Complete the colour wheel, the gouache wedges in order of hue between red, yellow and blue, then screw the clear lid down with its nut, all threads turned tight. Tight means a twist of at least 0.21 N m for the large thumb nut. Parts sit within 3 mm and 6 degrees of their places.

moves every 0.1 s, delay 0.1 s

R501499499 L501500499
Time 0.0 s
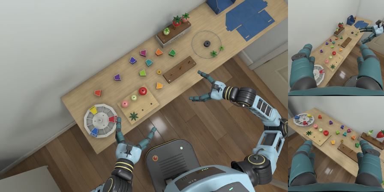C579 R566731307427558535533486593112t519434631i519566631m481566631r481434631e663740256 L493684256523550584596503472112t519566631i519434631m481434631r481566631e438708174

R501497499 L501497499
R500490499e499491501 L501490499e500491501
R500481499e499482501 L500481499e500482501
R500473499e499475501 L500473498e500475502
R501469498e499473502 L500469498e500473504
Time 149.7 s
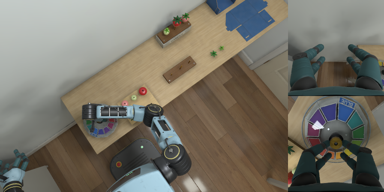C579 R439784275500600500405500532024t518480631i519521631m481519631r481481631e514744271 L359722225453558567582500558058t519537631i519463631m481463631r481537631e410758165

R510499494500568500500t501505499i500495499
R508500492500568500500i500494499
R506500490500569500500
R504500490501569500500
R502499489501568500500t500506498
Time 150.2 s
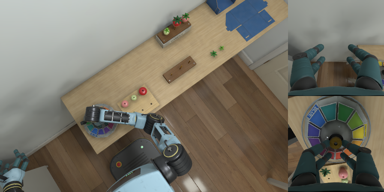C579 R442784272500600500480500598024t519480632i519520631m481519631r481481631e514752260 L359722225453558567582500558058t519537631i519463631m481463631r481537631e410758165

R500499489501568500500i500494498e492510474
R498500489500568500500e493505483
R496500491500569500500e494501491
R494499492500568500500t499506498e493500494
R495499494500556500500t499507498i500493498e493500496
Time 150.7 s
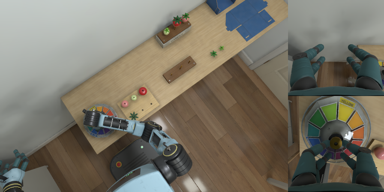C579 R441784267500600500575500567024t519480631i519520631m481519631r481481631e511755252 L359722225453558567582500558058t519537631i519463631m481463631r481537631e411758165

R497499497500534500500e496500498
Rt500507498
hold
Rt501507498
Ri500492498
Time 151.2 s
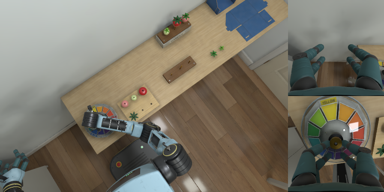C579 R440784267500600500591500542024t518480631i519520631m481519631r481481631e510755252 L359722225453558567582500558058t519537631i519463631m481463631r481537631e410758165

Rt501498498i500501498m500508500r500492500
Rt501497498i500503498
Rt500496498i500504498
Rt500497500i500504500
Rt500497500i500505501
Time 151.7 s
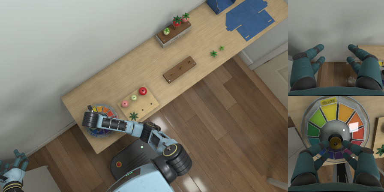C579 R440784267500600500591500542030t519477629i519523630m481526631r481474631e510755252 L359722225453558567582500558058t519537631i519463631m481463631r481537631e410758165

Rt500497501
R503500500500488500500t500498501
R505500503500466500500
R507500506500447500500t500499501
R508500508500437500500
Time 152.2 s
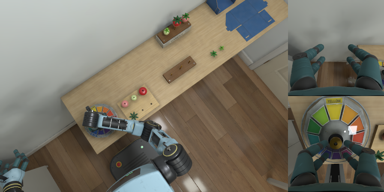C579 R441784268500600500572500569037t519473631i519527631m481527631r481473631e512754256 L359722225453557567582500558058t519537631i519463631m481463631r481537631e410758165

R507500509500434500500
R504500510500434500500e510483531
R502500510499434500500
R500500510499434500500
R498499510499433500500
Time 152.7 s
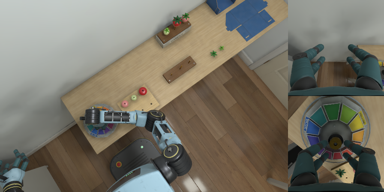C579 R442784272500600500489500599038t519473631i519527631m481527631r481473631e516749266 L359722225453557567582500558058t519537631i519463631m481463631r481537631e411758165

R496499509499433500500
R494499508499433500500
R493500506500434500500
R492500504500434500500
R491500502500434501500
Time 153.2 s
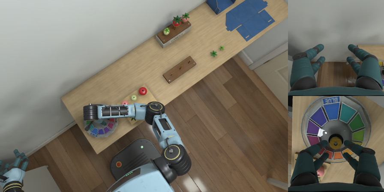C579 R439785275501600500409500542038t519473631i519527631m481527631r481473631e515741275 L359722225453558567582500558058t519537631i519463631m481463631r481537631e411758165

R490499500499433500500
R491499498499433500500
R491499495500433500500
R492500493500434500500
R494500492500434500500
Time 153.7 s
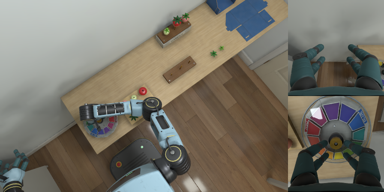C579 R435785274500600500423500437038t519473631i519527631m481527631r481473631e511733280 L359722225453558567582500558058t519537631i519463631m481463631r481537631e411758165

R496499491500434500500
R498499490499433500500
R499499489499433500500
R501500490500433500500e497487507
R504500490500433500500
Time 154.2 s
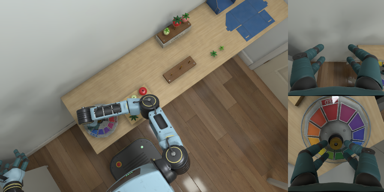C579 R433785270500600500514500401038t519473631i519527631m481527631r481473631e509728282 L359722225453558567582500558058t519537631i519463631m481463631r481537631e411758165

R506500490500434500500
R508499491499434500500
R509499492499434500500
R510499495500433500500
R509499497500445500500
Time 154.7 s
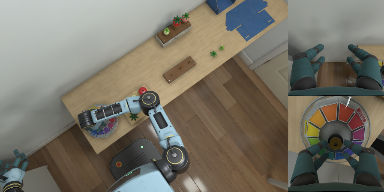C579 R436785267500600500592500460038t519473631i519527631m481527631r481473631e510723285 L359722225453557567582500558058t519537631i519463631m481463631r481537631e410758165

R506500498500467500500
hold
hold
hold
hold
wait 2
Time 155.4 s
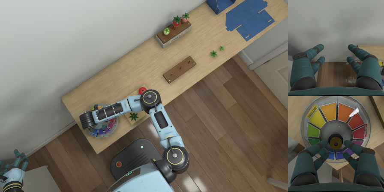C579 R437785266500600500599500488038t519473631i519527631m481527631r481473631e511722286 L359722225453558567582500558058t519537631i519463631m481463631r481537631e410758165

R502500500
R502500501
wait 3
Rt500505500i500496500m500495500r500504500
hold
Rt500505500m500495500
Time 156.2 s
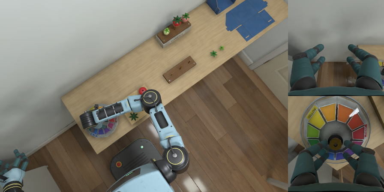C579 R437785267500600500599500488032t519476631i519525631m481524631r481475631e511722286 L359722225453558567582500558058t519537631i519463631m481463631r481537631e410758165

Rt500505500i500496500m500495500r500504500
Ri500496500r500504500
Rt500501500
Rt500506498i500493498m500492498r500507498
Rt500512495i500484494m500483493r500516494
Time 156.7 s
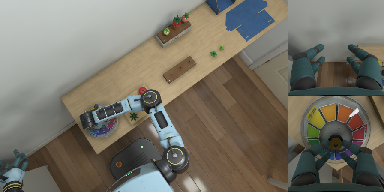C579 R437785267500600500599500488025t519479631i519520631m481519631r481480630e511722286 L359722225453558567582500558058t519537631i519463631m481463631r481537631e410758165

R501499499500504500500t500517493i500478491m500478490r500521491
R498499500500523500500t500514495i500481493m500485493r500515494
R495499502500545500500t500514495m500493497r500507497
R493499504500561500500t500512497i500484495m500498500r500502500
R493499506500567500500t500510497i500487496m500500501r500500501
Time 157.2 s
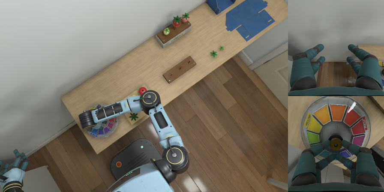C579 R436785267500600500590500456022t519481630i519519630m481505626r481493626e510723285 L359722225453558567582500558058t519537631i519463631m481463631r481537631e410758165

R494499508501569500500t500509497i500488496m500501501r500498501
R496499509501569500500t500506498i500491497m500504502r500496502e498507495
R498499510501569500500t500504499i500493498m500506502r500494502
R500499510500569501500t500503500i500495499m500507503r500493503
R502499510500569501500t500502500i500496499m500507502r500494502
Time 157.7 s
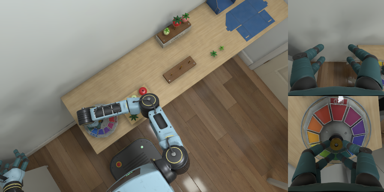C579 R433785271500600500496500400024t519481631i519521631m481510628r481487629e509728282 L359722225453558567582500558058t519537631i519463631m481463631r481537631e410758165

R505500510500569500500i500496499r500495502
R506500509501568500500t500502499i500497499m500504501r500496501
R508500508501568500500t500501500m500503501
R510500506500569500500
R511500504500569500500t500503499i500493498m500498499r500502499
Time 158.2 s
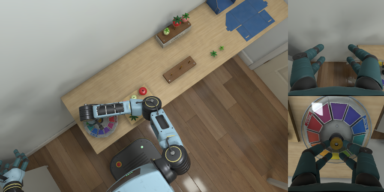C579 R436785275500600500411500454025t519480631i519522631m481516630r481482630e512734279 L359722225453558567582500558058t519537631i519463631m481463631r481537631e410758165

R512499502500569500500t500505499i500491498m500496499r500504499
R512499500500568500500e509513492
R512499498500569500500
R511500496500569500500t500504499i500493498m500499500r500501500
R510500493500569500500t500504499i500495499m500501501r500498501
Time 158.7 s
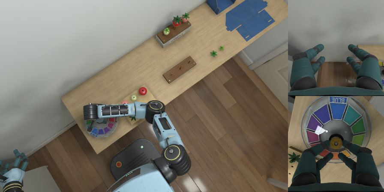C579 R440785275500600500416500555024t519480632i519520631m481512629r481485630e516741275 L359722225453558567582500558058t519537631i519463631m481463631r481537631e411758165

R508499492500569500500t500503499i500496499m500503501r500497501
R506499491500569500500i500497499
R504500490500569500500t500502499m500503500r500497500
R502500489500568499500t500503499i500498499
R500500489501568499500m500502500r500498500
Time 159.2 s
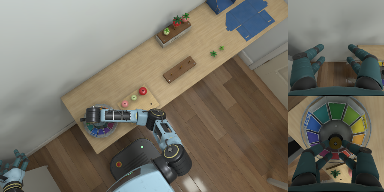C579 R442785271500600499496501600025t518479632i519520631m481515630r481482630e517748268 L359722225453558567582500558058t519537631i519463631m481463631r481537631e411758165

R497500489501569499500t500506499i500496499m500498500r500502500e490514473
R495499490501569500500t500509497i500491497m500493498r500507498e488512472
R493499492501569500500t500511497i500488497m500490497r500510497e486510471
R493499494500565500500t500509497i499490497m500493498r500507498e485508471
R495500497500545500500t501507498i499493498m500499500r500501500
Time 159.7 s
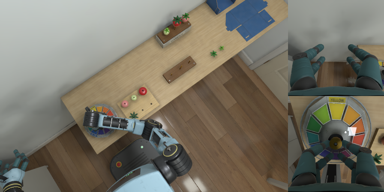C579 R440785267500600499589500545023t518480631i519520631m481509628r481489628e511755252 L359722225453558567582500558058t519537631i519463631m481463631r481537631e410758165

R499500499501523500500t501506498i499495498m500504501r500496501
Rt501504499i499496499m500506502r500494502
Rt500504499i499497499m500506502r500494502
Rt500504499i499498499
Rt500503500i499499500
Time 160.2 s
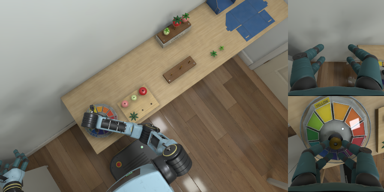C579 R439785266500600500597500525025t518479632i519520631m481514630r481483630e509755250 L359722225453558567582500558058t519537631i519463631m481463631r481537631e410758165

Rt500501500m500499500r500501500
Rt500499500i500501500m500499499r500501499
Rt500497499i500503500m500501499r500499499
Rt500495500i500505500m500504500r500496500
Rt500494499i500506500m500511501r500491501
R501499499m500511501
Rt500499500m500509501r500493501
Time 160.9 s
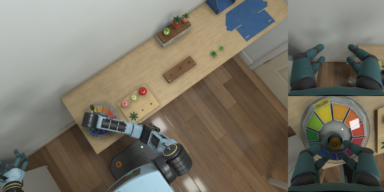C579 R439785267500600500597500526037t518472631i519526631m481521630r481477630e509755250 L359722225453558567582500558058t519537631i519463631m481463631r481537631e411758165

R501499499500496500500
R504500501500477500500t500501500
R507500504499456500500
R509500506499441500500m500501500r500499500
R509499508499435500500e515489532
